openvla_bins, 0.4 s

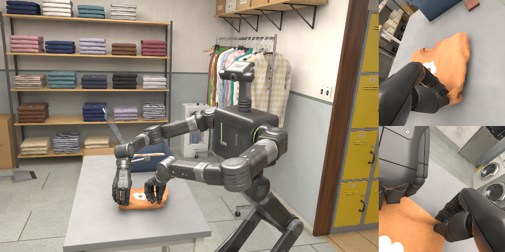R -270 328 1357, -4 97 25, 11 26 -96, 1, tips 14 35 125, 19 52 126, 4 49 127, -13 47 122, -28 49 109. L -138 325 1388, -3 97 25, 57 23 -79, 0, tips 13 -37 125, 19 -52 126, 4 -52 126, -12 -47 122, -27 -49 109. Base. Camera 713, 4 -97 -26

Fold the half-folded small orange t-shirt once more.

129 130 127 129 128 128 0 128 128 128 128 128 128 128 128 128 128 128 128 128 128 128 128 129 127 129 128 127 0 128 128 128 128 128 128 128 128 128 128 128 128 128 128 128 128 128 128
